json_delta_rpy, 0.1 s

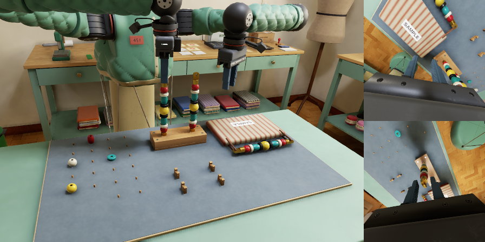R 719 -129 243, 0 0 -100, -92 38 0, 31. L 725 102 194, 0 0 -100, 48 -88 0, 34. Camera 1409 -410 500, -79 39 -48, 43 90 4

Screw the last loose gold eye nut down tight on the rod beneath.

{"right": {"position": {"x": 0.0, "y": -0.3, "z": -0.5}, "grip": 0.31}}
